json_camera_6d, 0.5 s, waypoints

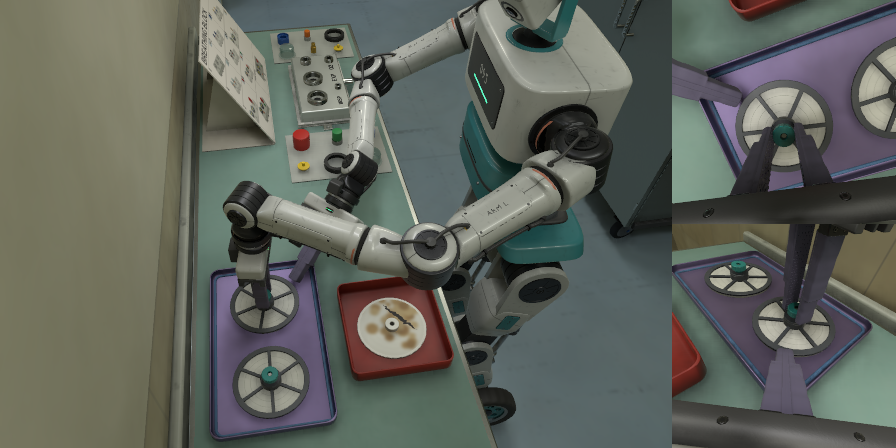R -82 107 1127, -51 86 -2, -79 -46 41, 0. L -143 140 1072, 1 67 75, -3 75 -66, 28. Camera 1813, 0 -67 -75
{"right": {"position": [-0.082, 0.107, 1.127], "rotation": [-0.346, -0.221, -0.912, -0.789, -0.457, 0.410], "gripper": 0.000}, "left": {"position": [-0.143, 0.140, 1.072], "rotation": [1.000, 0.017, -0.024, -0.029, 0.746, -0.665], "gripper": 0.028}}

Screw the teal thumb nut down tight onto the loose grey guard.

{"right": {"position": [-0.082, 0.108, 1.129], "rotation": [-0.358, -0.224, -0.907, -0.781, -0.460, 0.422], "gripper": 0.000}, "left": {"position": [-0.144, 0.141, 1.071], "rotation": [0.999, 0.021, -0.027, -0.034, 0.746, -0.665], "gripper": 0.038}}
